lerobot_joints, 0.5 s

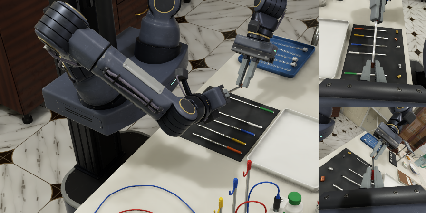R joints 34 33 25 99 38 68 -163, 459 -124 118, -1 94 -35, 75 24 62, 6. L joints 30 51 67 100 -38 50 -43, 459 -6 85, 0 -63 -78, -100 -1 0, 9. Torso joints 398. Camera 938 -1023 896, -47 62 -62, 82 57 -5
{"right_j1.pos": 33.6, "right_j2.pos": 33.0, "right_j3.pos": 25.5, "right_j4.pos": 98.9, "right_j5.pos": 38.1, "right_j6.pos": 67.6, "right_j7.pos": -162.9, "right_grip.pos": 5, "left_j1.pos": 29.6, "left_j2.pos": 51.2, "left_j3.pos": 66.9, "left_j4.pos": 100.5, "left_j5.pos": -37.9, "left_j6.pos": 50.5, "left_j7.pos": -43.0, "left_grip.pos": 8, "t1.pos": 398.0}

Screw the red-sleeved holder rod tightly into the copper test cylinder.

{"right_j1.pos": 30.8, "right_j2.pos": 32.6, "right_j3.pos": 21.3, "right_j4.pos": 99.1, "right_j5.pos": 40.7, "right_j6.pos": 68.7, "right_j7.pos": -141.8, "right_grip.pos": 0, "left_j1.pos": 29.6, "left_j2.pos": 51.2, "left_j3.pos": 67.0, "left_j4.pos": 100.5, "left_j5.pos": -37.9, "left_j6.pos": 50.5, "left_j7.pos": -43.1, "left_grip.pos": 0, "t1.pos": 398.1}
